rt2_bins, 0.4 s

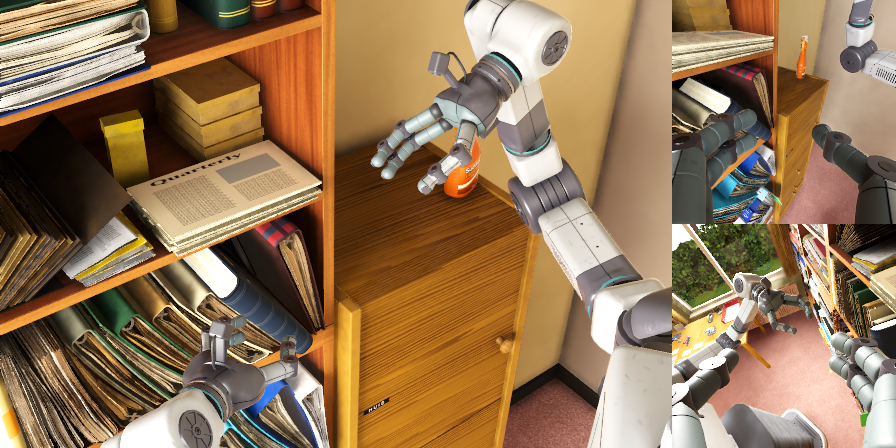R 355 -235 1651, 50 70 -51, 66 -69 -30, 83, tips 0 -50 145, 12 50 147, -12 50 147. L 496 -82 1471, -5 -96 -26, -100 5 0, 49, tips 0 34 146, 12 -32 147, -12 -32 147. Camera 174 678 2281, 23 -76 -61, -96 -29 0

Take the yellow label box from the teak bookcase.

0 165 137 120 114 121 71 87 128 128 128 128 128 128 128 128 128 128 128 128 128 128 128 154 128 128 128 128 128 128 128 128 128
